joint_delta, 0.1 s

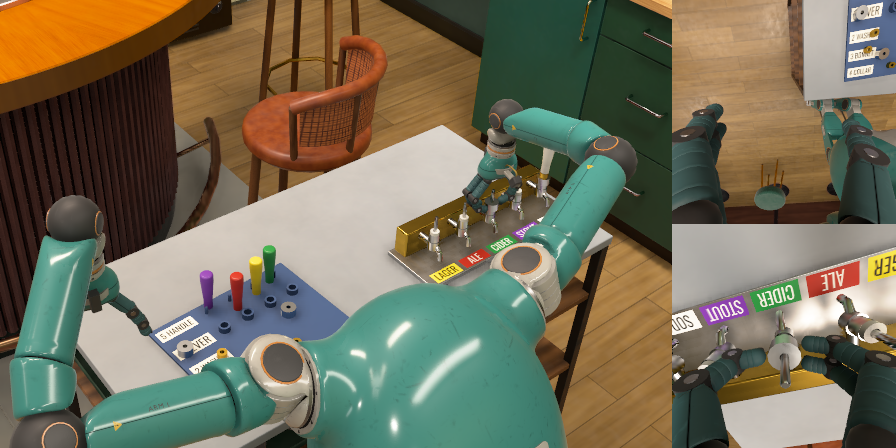R joints 105 95 -97 80 -73 75 99, 500 -526 87, 1 0 -100, 7 100 0, 35, tips 0 -27 130, 12 25 131, -12 25 131. L joints 133 124 -75 123 -58 115 -56, 276 421 307, -1 -1 -100, 0 -100 1, 126, tips 0 75 145, 12 -74 147, -12 -74 147. Torso joints 415. Base. Camera -745 634 1335, 67 -41 -62, -50 -87 4

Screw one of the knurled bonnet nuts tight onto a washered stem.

R483500522499497505273499t500500500i500500500m500500500 B500500500
